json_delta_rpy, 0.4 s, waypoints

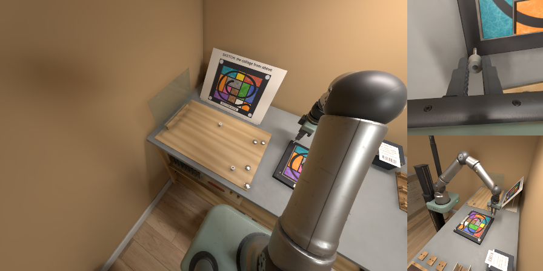R 598 10 80, 0 0 -100, -99 16 0, 16. Base. Camera -6 188 690, 49 30 -82, 53 -85 0

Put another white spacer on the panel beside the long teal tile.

{"arm": {"position": {"x": -0.6, "y": 0.7, "z": -6.8}, "rotation": {"roll": 0.0, "pitch": 0.0, "yaw": 0.2}, "grip": 0.00}}
